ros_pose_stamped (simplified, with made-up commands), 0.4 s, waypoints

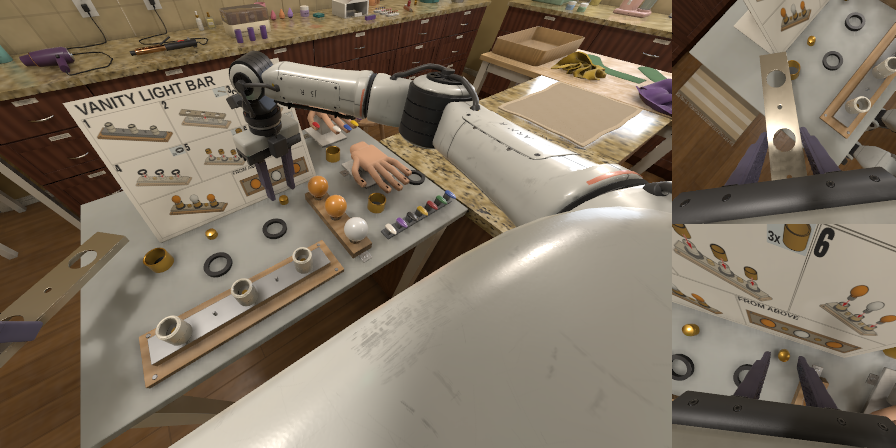R 587 -160 906, 0 0 -100, 19 -98 0, 49. L 452 292 987, 22 -18 -96, -66 -75 -1, 58. Base. Head -32 52. Camera 134 -40 1329, 53 -33 -78, -53 -85 0
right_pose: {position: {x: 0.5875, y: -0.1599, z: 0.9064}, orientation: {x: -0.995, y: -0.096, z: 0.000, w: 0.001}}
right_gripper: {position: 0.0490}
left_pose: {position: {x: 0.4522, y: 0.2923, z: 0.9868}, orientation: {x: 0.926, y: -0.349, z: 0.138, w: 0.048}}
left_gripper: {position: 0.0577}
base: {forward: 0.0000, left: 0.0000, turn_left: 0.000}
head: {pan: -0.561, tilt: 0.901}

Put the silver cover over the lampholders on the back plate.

right_pose: {position: {x: 0.5874, y: -0.1601, z: 0.9061}, orientation: {x: -0.995, y: -0.096, z: 0.000, w: 0.000}}
left_pose: {position: {x: 0.3705, y: 0.2409, z: 0.9862}, orientation: {x: 0.869, y: -0.472, z: 0.125, w: 0.078}}
left_gripper: {position: 0.0493}
base: {forward: -0.0001, left: 0.0000, turn_left: 0.000}
